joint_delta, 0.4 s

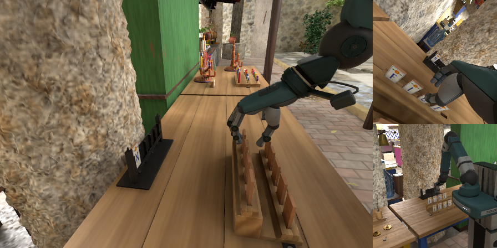R joints 91 40 124 -26 -8, 57 -515 164, -9 -10 -99, 9 -99 9, 30, tips 15 24 124, 21 69 125, 4 69 125. Torso joints 791. Base. Camera 460 -501 387, -84 -35 -43, -37 93 -4

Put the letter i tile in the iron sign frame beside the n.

R499500500500500501t500500500i500500500m500501500 B485499555
